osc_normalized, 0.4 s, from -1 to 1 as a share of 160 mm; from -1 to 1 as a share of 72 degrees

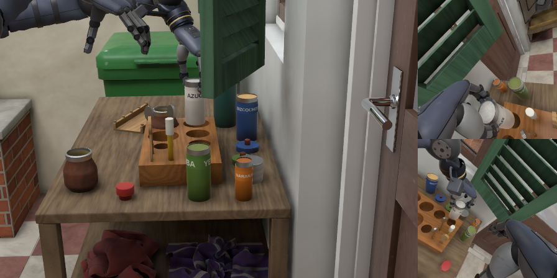R 495 -119 1082, 0 0 -100, 100 0 0, 96, tips 15 -12 123, 21 106 124, 4 106 125, -13 107 122, -28 104 102. L 656 7 966, -1 0 -100, -71 71 1, 41, tips 15 -18 124, 24 -73 125, 6 -74 125, -10 -42 56, -22 -42 51. Base. Camera 660 -1322 1321, 2 94 -35, 100 -3 -1

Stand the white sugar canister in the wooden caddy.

[0.000, 0.000, 0.000, 0.000, 0.000, 0.000, -1.00, 0.000, 0.000, 0.000, 0.000, 0.000, 0.000, 0.000, 0.000, 0.000, 0.000, 0.000, 0.000, 0.000, 0.000, 0.000, 0.062, -0.016, -0.393, 0.000, 0.000, 0.000, 0.45, 0.000, 0.000, 0.000, 0.000, 0.000, 0.000, 0.000, 0.000, 0.000, 0.000, 0.000, 0.000, 0.000, 0.000, 0.000, 0.000, 0.000, 0.000]
